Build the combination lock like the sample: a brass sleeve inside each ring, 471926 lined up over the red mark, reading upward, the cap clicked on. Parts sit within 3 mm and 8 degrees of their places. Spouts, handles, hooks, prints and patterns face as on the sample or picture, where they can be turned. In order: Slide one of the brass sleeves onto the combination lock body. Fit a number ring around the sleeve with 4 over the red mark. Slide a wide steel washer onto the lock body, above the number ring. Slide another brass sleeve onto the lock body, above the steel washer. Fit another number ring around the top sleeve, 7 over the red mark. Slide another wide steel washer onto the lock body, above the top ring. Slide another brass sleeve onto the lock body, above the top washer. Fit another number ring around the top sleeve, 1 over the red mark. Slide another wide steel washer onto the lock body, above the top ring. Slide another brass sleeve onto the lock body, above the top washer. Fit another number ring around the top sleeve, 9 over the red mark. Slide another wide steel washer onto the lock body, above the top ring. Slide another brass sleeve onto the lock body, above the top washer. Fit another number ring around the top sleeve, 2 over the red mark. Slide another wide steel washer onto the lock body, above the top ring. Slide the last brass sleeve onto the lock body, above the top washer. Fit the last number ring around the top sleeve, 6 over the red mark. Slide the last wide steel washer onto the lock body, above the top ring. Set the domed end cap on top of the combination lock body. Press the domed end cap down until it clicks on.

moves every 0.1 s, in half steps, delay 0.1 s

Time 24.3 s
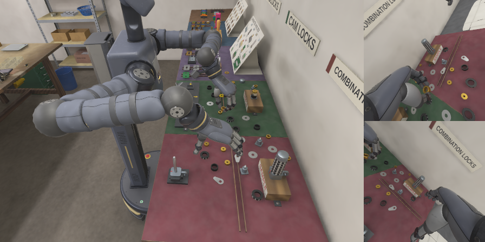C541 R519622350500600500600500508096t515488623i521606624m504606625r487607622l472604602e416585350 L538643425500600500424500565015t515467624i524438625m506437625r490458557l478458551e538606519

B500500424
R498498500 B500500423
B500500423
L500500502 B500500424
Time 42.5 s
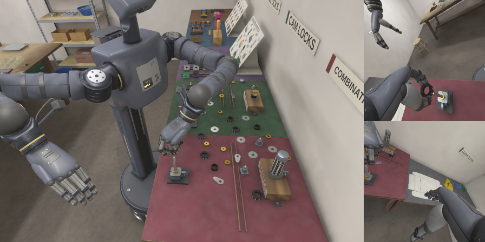C541 R427622327500600500585500447096t515488623i521606624m504606625r487607622l472604602e345584388 L487647375499600500587500549032t515476624i524429626m506429625r490457556l478459551e546610454

L500536500e500504500
Re500500500 L500538500e500516500
L500546500e500520500
Re500506500 L500552500e498528501
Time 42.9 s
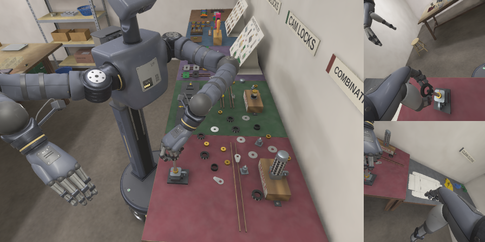C541 R427622327500600500585500447096t515488623i521606624m504606625r487607622l472604602e345584388 L488656375499600500588500548032t515476624i524429626m506429625r490457556l478459551e547611454

L500554500
L501554502
L501548502
L500538500
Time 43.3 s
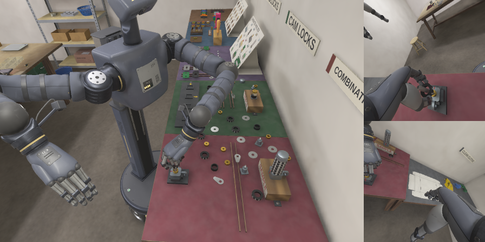C541 R427622327500600500585500447096t515488623i521606624m504606625r487607622l472604602e345585388 L488668375499600501588500548032t515476624i524429626m506429625r490457556l478459551e546618455

L498526501
L500512500
L500508500t499491498m500504499
L500508500
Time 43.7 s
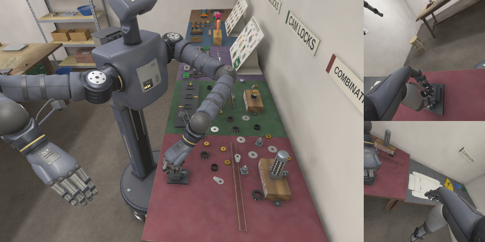C541 R427622327500600500585500447096t515488623i521606624m504606625r487607622l472604602e345585388 L488674375499600500588500548032t515476624i524429626m506429625r490457556l478459551e546622455

L500510500
L501510502
L501510502
L500506500
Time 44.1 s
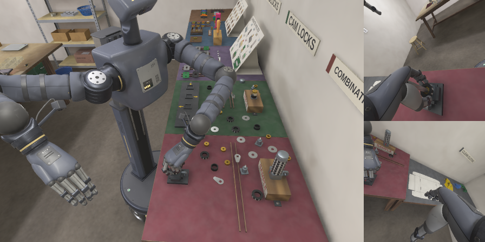C541 R427622327500600500585500447096t515488623i521606624m504606625r487607622l472604602e345585388 L488676375499600500588500548032t514476624i524429626m506429625r490457556l478459551e545623455

L500504500
hold
hold
hold
